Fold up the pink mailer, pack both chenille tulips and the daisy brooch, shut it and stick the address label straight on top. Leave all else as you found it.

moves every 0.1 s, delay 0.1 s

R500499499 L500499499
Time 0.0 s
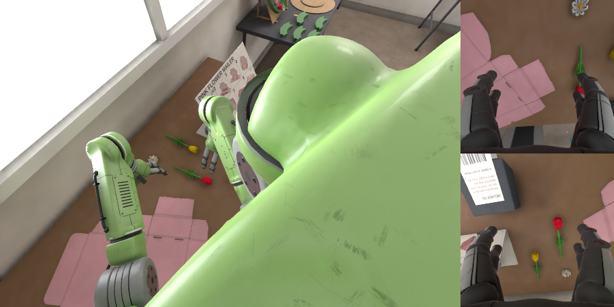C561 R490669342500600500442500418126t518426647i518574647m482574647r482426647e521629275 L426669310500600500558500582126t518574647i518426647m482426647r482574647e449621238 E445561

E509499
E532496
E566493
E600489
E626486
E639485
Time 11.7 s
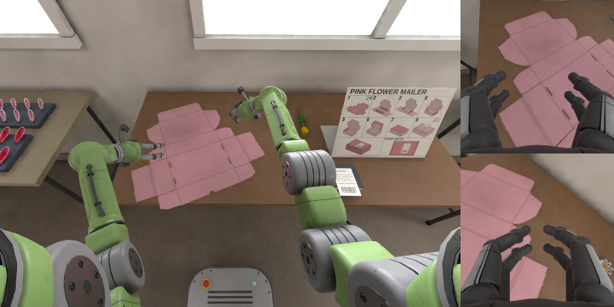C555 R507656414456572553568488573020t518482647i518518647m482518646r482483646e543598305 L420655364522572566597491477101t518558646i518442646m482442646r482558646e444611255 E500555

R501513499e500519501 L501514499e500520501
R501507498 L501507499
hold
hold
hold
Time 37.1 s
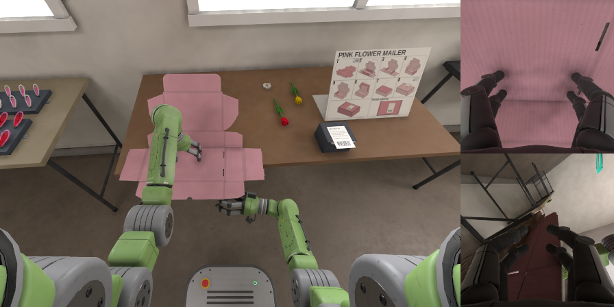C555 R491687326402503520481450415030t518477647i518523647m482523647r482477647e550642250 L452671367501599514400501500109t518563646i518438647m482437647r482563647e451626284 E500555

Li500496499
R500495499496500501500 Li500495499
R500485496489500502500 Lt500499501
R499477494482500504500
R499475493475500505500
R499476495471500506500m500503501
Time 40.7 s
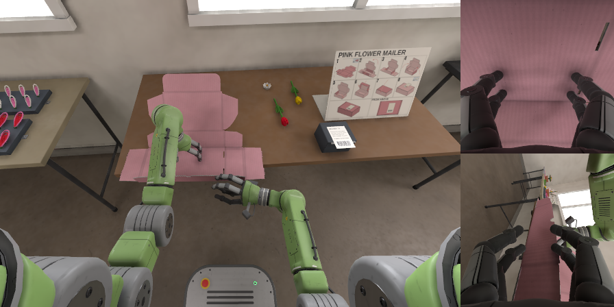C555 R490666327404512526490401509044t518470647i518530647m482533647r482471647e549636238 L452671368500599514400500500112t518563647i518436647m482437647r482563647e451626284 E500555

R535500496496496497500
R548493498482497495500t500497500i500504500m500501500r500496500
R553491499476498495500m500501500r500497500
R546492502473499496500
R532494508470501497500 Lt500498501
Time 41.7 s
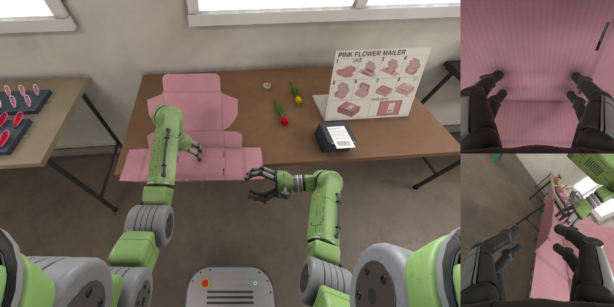C555 R519665331405530509483426565055t518464647i518536647m482536647r482465647e553631254 L452671367500599514400500500111t519564647i518436646m482437647r482563647e451626284 E500555

R504499518469506499500
R503499515475505498500t500498500m500502500r500498500
R501499508486503499500
hold
Lt500496501
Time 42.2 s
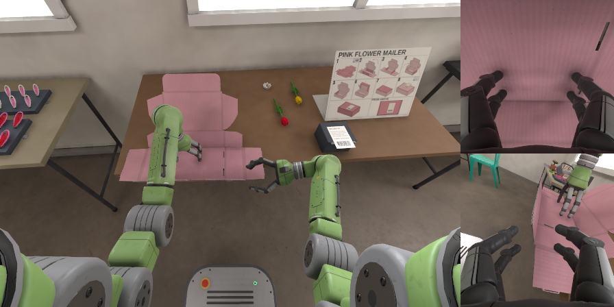C555 R520664338406534503489463592059t518462647i518537647m482537647r482462647e556627265 L452671367500599514400500500112t519564646i518436646m482437647r482563647e451626284 E500555

Li500505502
hold
hold
R499501499
Li500506502
hold
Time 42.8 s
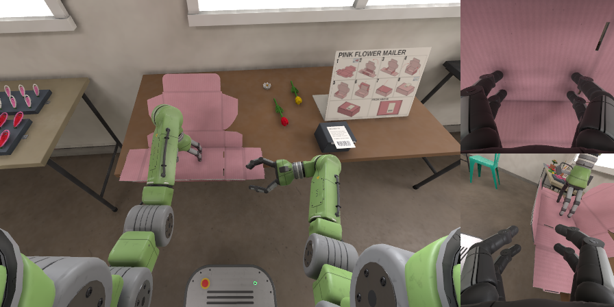C555 R520664338406534503490463592059t518462647i518537647m482537647r482462647e556627265 L452671367500599514400500500112t518563646i518436646m482437647r482563647e451626284 E500555

hold
R485500501499500500500
R472499504 Lt500495502
R470497510499499499500
R476493517499499500500 Li500506502
R481490523499498501500 Li500507502
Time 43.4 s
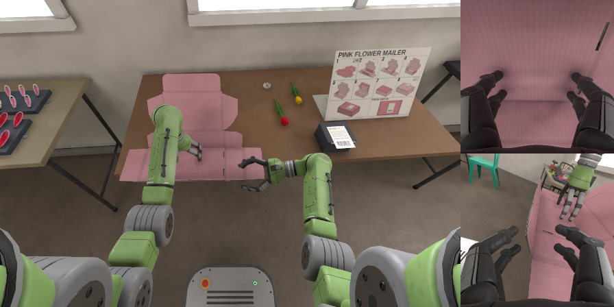C555 R512664340406534502489464593059t518462647i518537647m482537647r482462647e554628265 L452671367500599514400500500111t518563647i518436646m482437647r482563647e451626284 E500555

R484488527499497501500
R481490525499494502500 Lt500495501
R474492520499493504500
R468496512499494504500
R465499505499496503500t500502500
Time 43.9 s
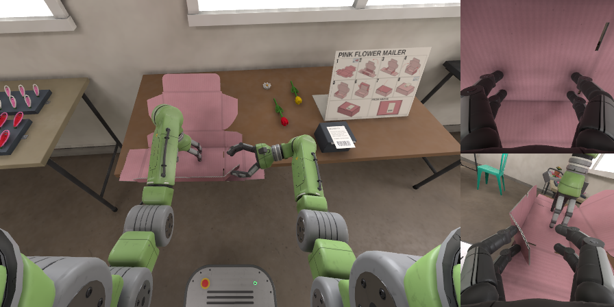C555 R503660351405531494483465592061t518461647i518537647m482537647r482462647e553624281 L452671367500599514400500500111t518563647i518436647m482437647r482563647e451626284 E500555

R464501500499498502500
R465501497 Li500507502
R468502494t500501500 Lt500495501
R475502494 Lt500495501i500508502
R501501500 Lt500495500
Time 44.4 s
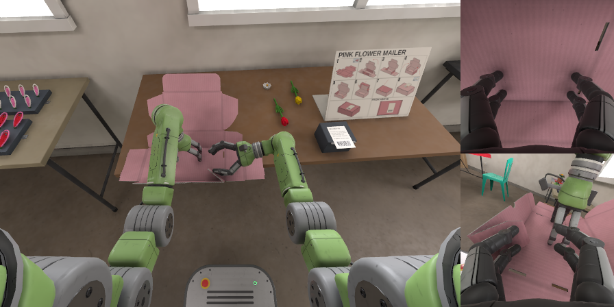C555 R484659351404527488479466592058t518463647i518537647m482537647r482462647e547624284 L452671367500599514400500500111t518563647i518436647m482437647r482563647e451626284 E500555

R529498506t500499500
R549497507501501499500r500499500
R554497504500503498500 Li500509502
R553498503497507496500
R547499506494510495500
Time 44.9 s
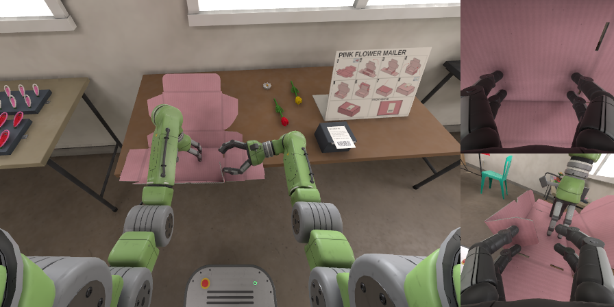C555 R498659353405529491481466592059t518462647i518537647m482538647r482462647e552623284 L452671367501599514400501500112t518563646i518436646m482437647r482563647e451626283 E500555

R538500513487514496500 Li500509502
R529500520480518498500 Lt500494502
R525501524476520499500
R523500525476520499500
R519501526477520499500
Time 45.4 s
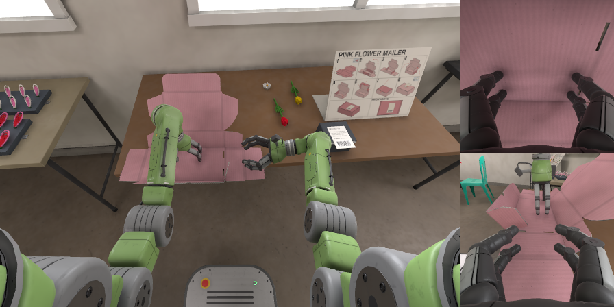C555 R517659361406533507505492600059t518462647i518537647m482538647r482462647e558621283 L452671367501599514400501500111t518564646i518436646m482437647r482563647e451626284 E500555

R512503527477519500500 Li500509502
R500506529477519500500 Lt500493502
R488509532478519501500 Li500510502
R481510533478519501500
R477510531480517501500 Lt500493501
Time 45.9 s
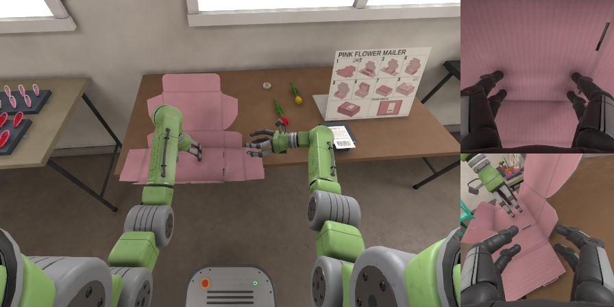C555 R521661376411539523536532587059t518462647i518537647m482538647r482462647e560617289 L452671367500599514400500500111t518564647i518437646m482437647r482563647e451626283 E500555

R470506520487511500500
R464501506495506499500
R468494491499502499500
R475488480
R481485474500499505500
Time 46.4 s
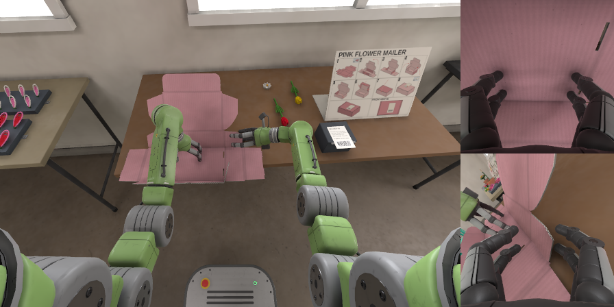C555 R507663383415544529550549572059t518462647i518537647m482538647r482462647e553616291 L452671367500599514400500500111t518563646i518436646m482437647r482563647e451626283 E500555

R481484472499498510500 Lt500492502
R474488479499496513500
R466493488499496514500 Li500511503
R461499496 Lt501492501
R460502500500499504500
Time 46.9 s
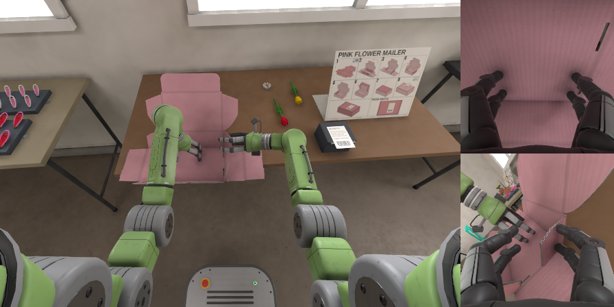C555 R496656373409533526541555572061t518462647i518539647m482539647r482462647e550619282 L452671367500599514400500500111t518563647i518436646m482437647r482563647e451626284 E500555

R462503503i500498499
R470504504
R496501501
R523497496i500501500
R542495495m500501500 Li500513503
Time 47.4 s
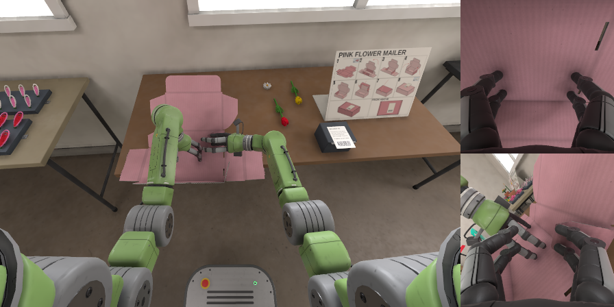C555 R480657373407528525537558573059t518462647i518537646m482537647r482462647e546620284 L452671367500599514400500500111t519563646i518436646m482437647r482563647e451626283 E500555

R547497497500500499500
R548499500500501494500e515493499
R545499503501502489500 Lt500493501i500513502
R529500502501501491500
R512501501
